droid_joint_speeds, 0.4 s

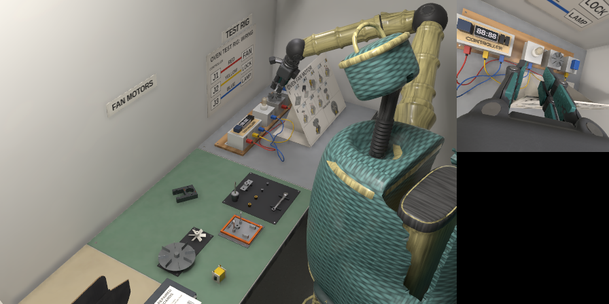R joints 150 53 20 110 89 51 32, 763 -466 263, 44 -15 -88, 18 -95 25, 34. Torso joints 696. Base. Camera -414 1018 1276, 57 -57 -59, -70 -71 1

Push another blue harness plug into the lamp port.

done
